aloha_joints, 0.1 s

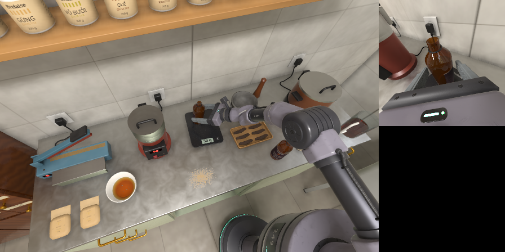R joints 47 78 69 96 49 24, 632 -400 88, 86 0 -50, 0 -100 1, 82. Torso joints 282. Camera 439 94 864, 22 -45 -87, -89 -45 0
[0.817, 1.353, 1.203, 1.680, 0.848, 0.421, 0.74, 0.282]

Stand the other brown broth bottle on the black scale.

[0.857, 1.265, 1.345, 1.675, 0.894, 0.348, 0.74, 0.282]
